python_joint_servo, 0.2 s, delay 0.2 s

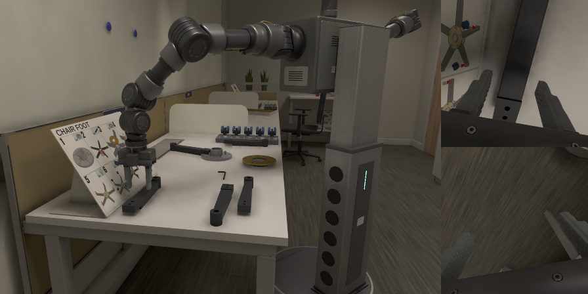R joints 26 114 -40 119 -69 14 108, 258 -608 309, 0 0 -100, 0 100 0, 110. L joints 74 96 -129 72 -37 17 -151, 153 780 66, 0 0 -100, -70 -72 0, 56. Torso joints 795. Base. Camera -790 1124 429, 79 -56 -24, -58 -82 0
right.servo_j([0.452, 1.998, -0.693, 2.084, -1.207, 0.237, 1.892])
right.gripper.move(0.110)
left.servo_j([1.294, 1.683, -2.244, 1.251, -0.650, 0.290, -2.641])
left.gripper.move(0.056)
torso.move(0.795)
base.move(0.000, 0.000, 0.000)

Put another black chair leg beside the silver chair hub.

right.servo_j([0.451, 1.997, -0.690, 2.084, -1.209, 0.236, 1.894])
left.servo_j([1.267, 1.641, -2.314, 1.232, -0.554, 0.313, -2.587])
